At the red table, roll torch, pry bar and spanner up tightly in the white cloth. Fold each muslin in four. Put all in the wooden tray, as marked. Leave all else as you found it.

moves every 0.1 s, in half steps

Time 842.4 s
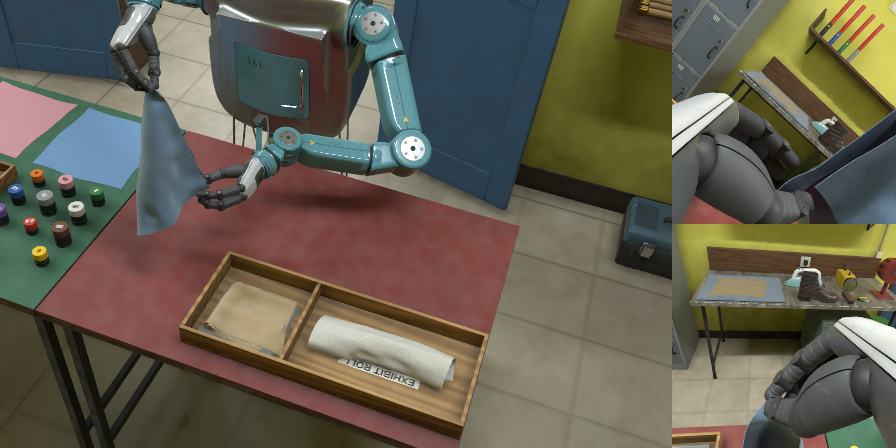C545 R430699534541582459430500429000t516544623i521554625m504554625e390696625 L448765537404507474474500597023t515473624i521434626m504435625e558773584

hold
Lm500499500
hold
hold
hold
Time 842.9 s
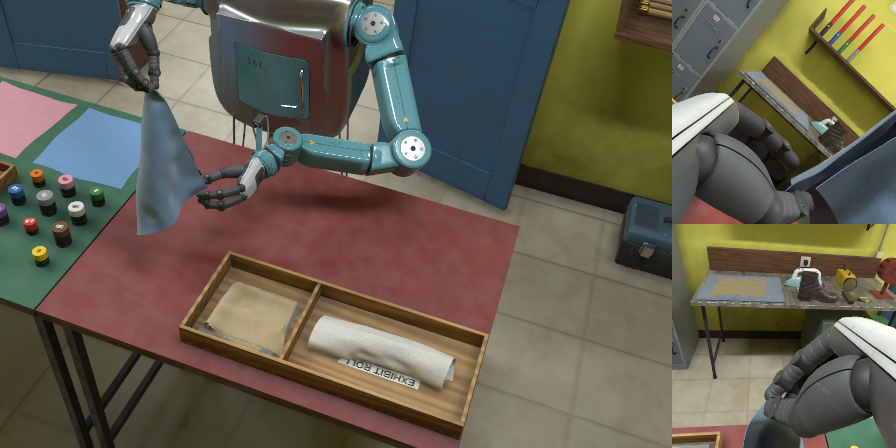C545 R430700534541582459430500429000t516544623i521554625m504554625e390696625 L448765537404507474474500597023t515473624i521434626m504434625e558773584

hold
hold
hold
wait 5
L498500501t500498500i500502500m500502500
Lt500497499i500503499m500501499e498512507
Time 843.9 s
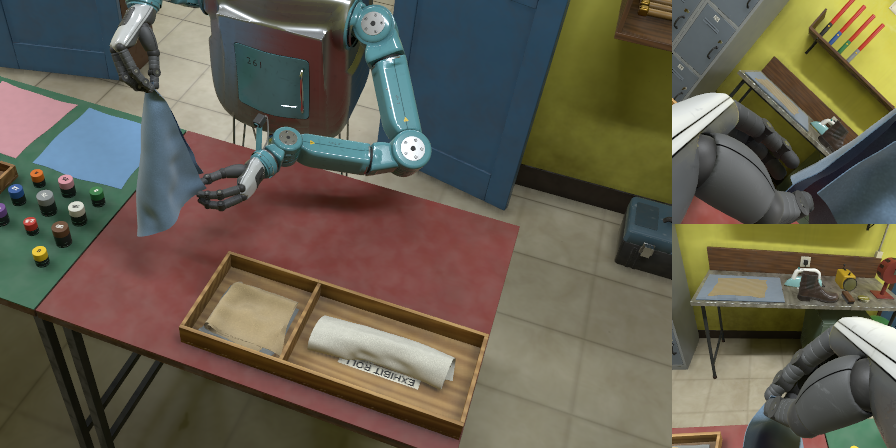C545 R430700534541582459430500429000t516544623i521554625m504554625e390696625 L448765537404507474474500597023t515472624i521434626m504434625e558774584

L500500503t501492498i500506498m500503499
L500500503t500496500i500504500m500504500e496514511
L500500503e496514511
L500500503t499500501i500502501m500504501e496516511
Lt500498500i500503500m500504500e495514509
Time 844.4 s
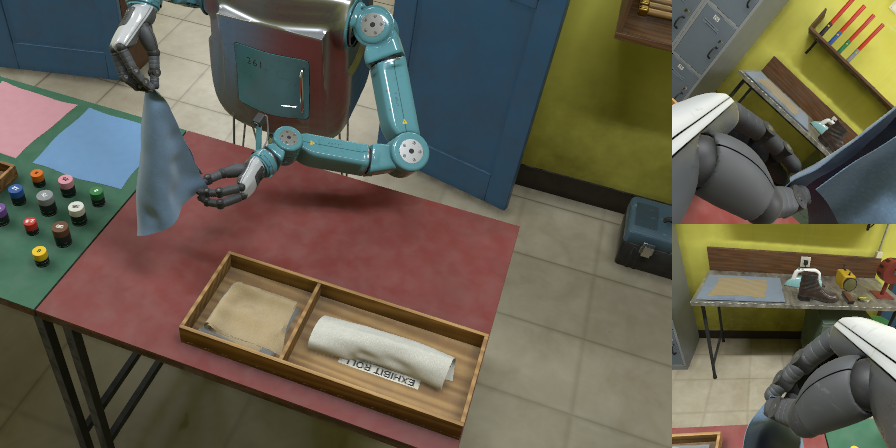C545 R430700534541582459430500429000t516544623i521554625m504554625e390696624 L448765538404507474474500597013t515467624i521440625m504439625e557777586

L498500501m500501499
L498500504t500499500i500502500m500502500e495512509
Lt500497500i500505500m500504500e494516512
L500500503t500497500
Lt500496500i500505500m500505500e495512509
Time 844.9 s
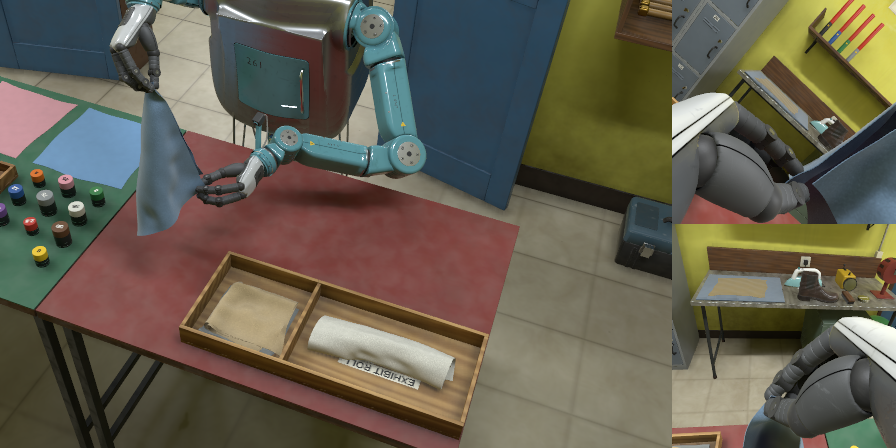C545 R430700534541582459430500429000t516544623i521554625m504554625e390696624 L448765538404507474474500597004t516464624i521445625m504444625e555780589

Lt500496500i500505500m500505500
L498500501i500505499m500505500
Lt500496500i500506499m500505500
Lt500495500m500505500
Lt500494500
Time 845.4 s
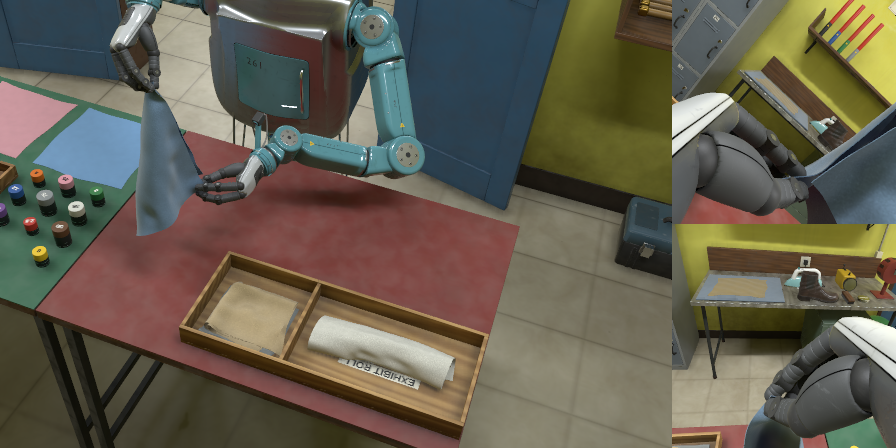C545 R430700534541582459430500429000t516544623i521554625m504554625e390696624 L448765538404507474474500597000t515462625i522449626m504450626e555781590

Lt500493498i499505498m500503499
Lt501486495i498510496m500505497
Lt502481492i498514494m501507496
Lt502480492
Lt502480493
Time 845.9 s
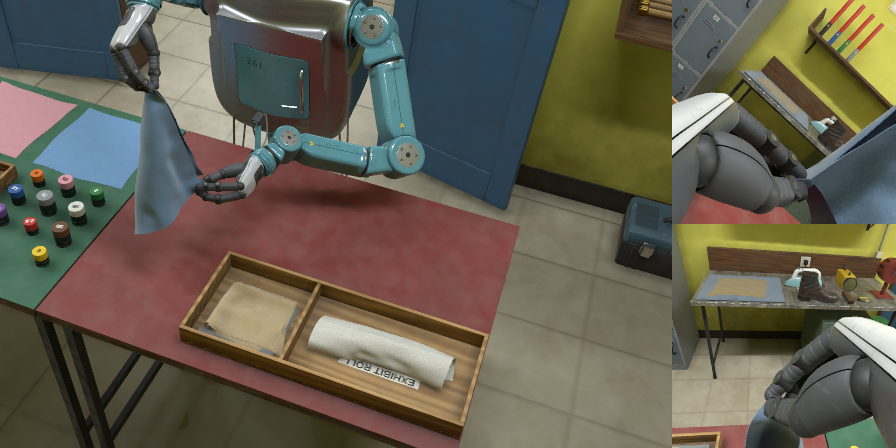C545 R430700534541582459430500429000t516544623i521554625m504554625e390696624 L448765538404507474474500597000t515462625i523450626m504451626e555781590

hold
hold
hold
hold
hold
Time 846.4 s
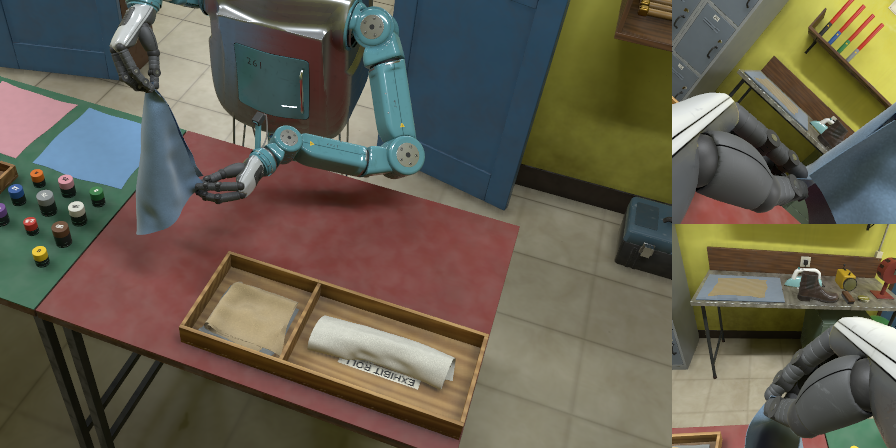C545 R430700534541582459430500429000t516544623i521554625m504554625e390696624 L448765538404507474474500597000t515461625i523450626m505451626e555781590

hold
hold
hold
hold
hold
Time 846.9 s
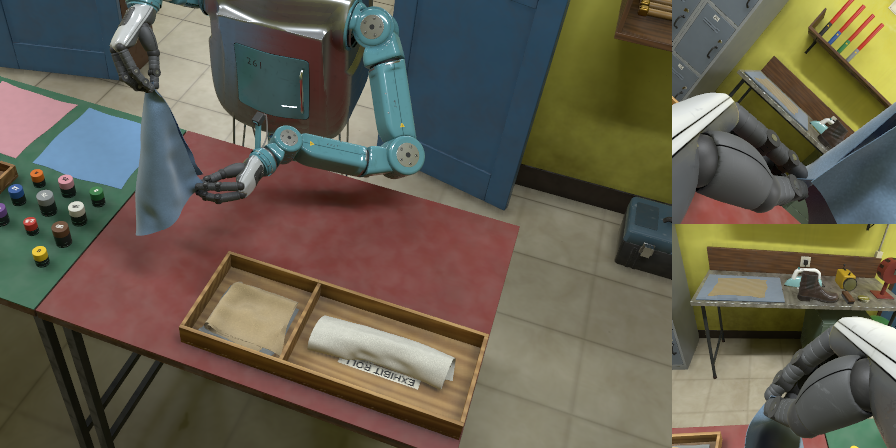C545 R430700534541582459430500429000t516544623i521554625m504554625e390696624 L448765538404507474474500597000t515461625i523450626m505451626e555781590

hold
hold
hold
hold
R498500501
R492502509500498500500 L505494503500502497500
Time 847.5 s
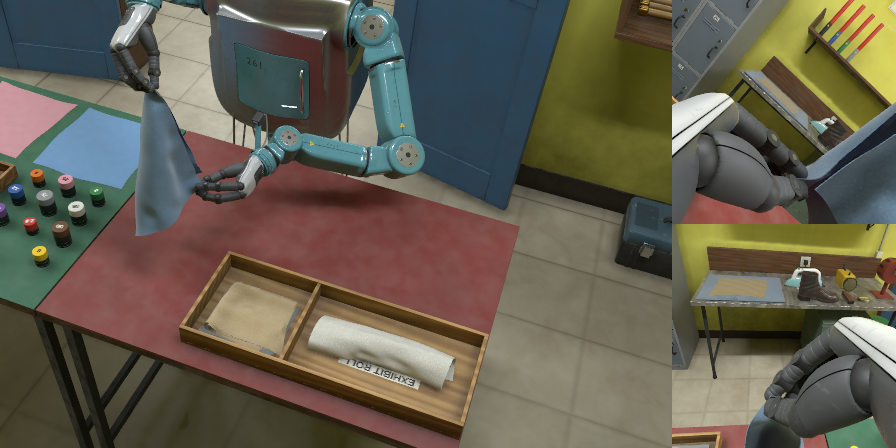C545 R430700534541582459430500429000t516544623i521554625m504554625e390696625 L448765538404507474474500597000t515461625i523450626m505451626e555781590

R484504518499496498500 L511488507499504493500
R479506528499494496500 L516484510499508486500
R475508533499490496500 L520482512499512480500
R472508535499488496500 L521482514498512478500
R470510537498490494500 L521480514498512478500
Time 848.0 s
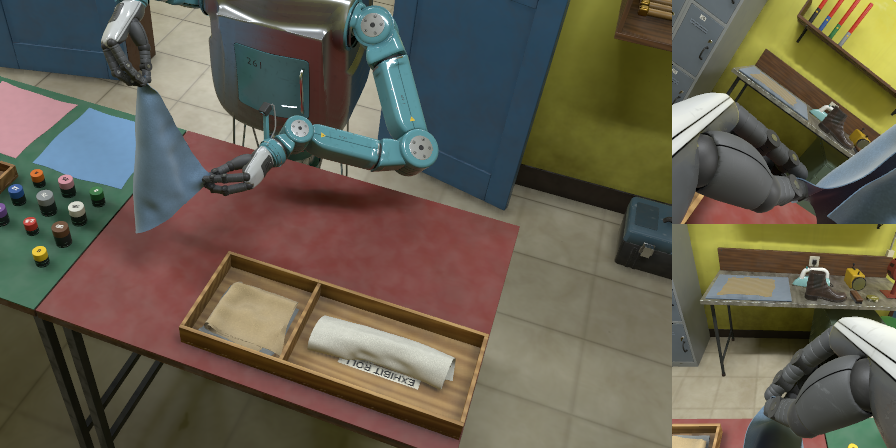C545 R425701541546580461435500424000t516544623i521554625m504554625e380700630 L452762541404520481482504598000t515461625i523450626m505451626e562773585

R472512538498490494500e450516537 L520478515498512478500
R472514538499488496500e455516536 L520476515498514478500
R473514537497488497500 L518474513498512478500
R473518537499490496500 L517476515500512477500
R473518537498490494500 L515476516500512477500
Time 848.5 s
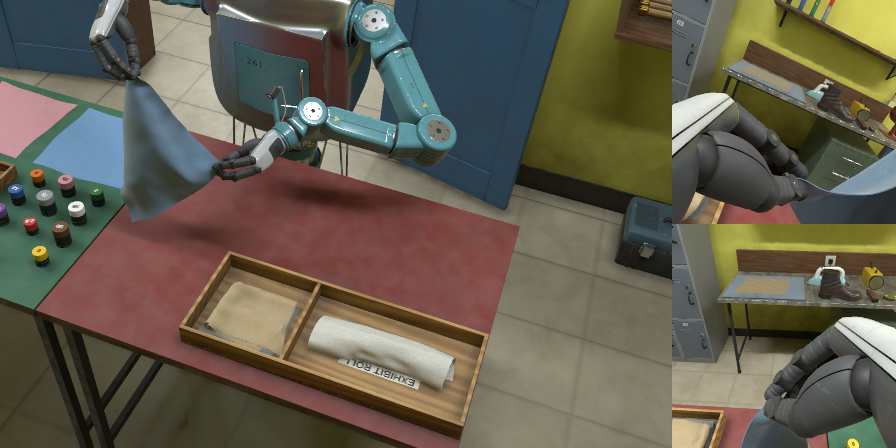C545 R418705551553577464442501418000t516544623i521554625m504554625e368705639 L457756546408538491494508599000t515461625i523450626m505451626e570759580

R475518539498488494500 L517474515498514478500e520442486
R478520536499488496500 L514476514497514477500e517444486
R478522536499490496500 L513476516498512478500e511450488
R479524535497490497500 L511476517498512478500
R480524536497488497500 L513474516498512478500
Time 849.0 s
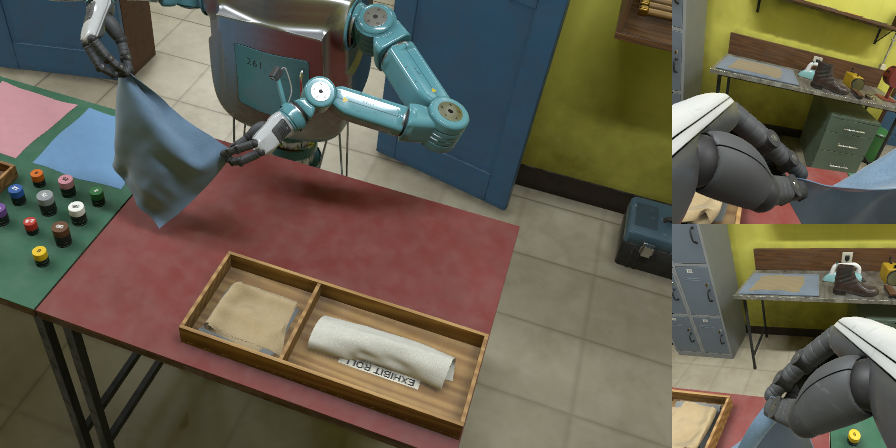C545 R412710561559574467450501413000t516544623i521554625m504554625e359713649 L461751550417556500507510599000t515461625i523450626m505451626e573746577

R480528536499488496500 L510476515500512477500
R481530534498490494500 L508478517500512477500
R484530534498490494500 L507478518498512478500
R485530533499488496500 L505478516498512478500
R486530534499488496500 L504476517499512480500
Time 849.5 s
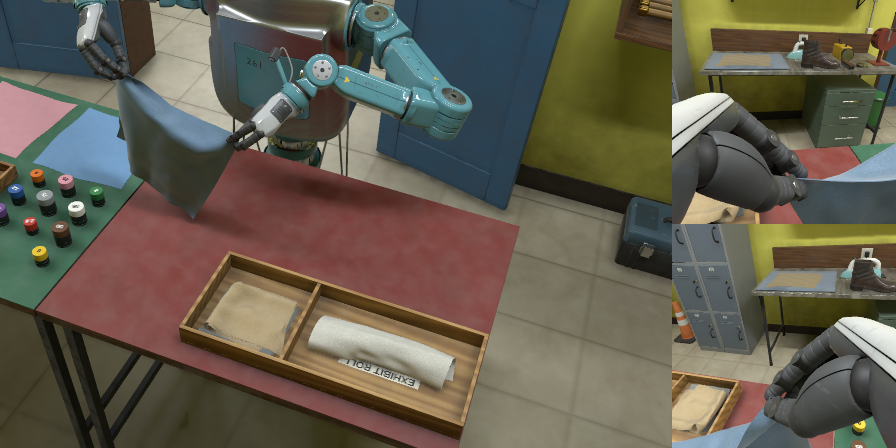C545 R407718571565570472459501409000t515544623i521554625m504554625e353721661 L464745555430571507519509598000t515461625i523450626m505451626e572736575

R485534533499490496500 L504478517499512480500
R488534533499490496500 L503478516498512478500
R490534532496490495500 L501478517498512478500
R491536530496490495500 L498478520498512478500
R491536530499490496500 L496478521499512480500
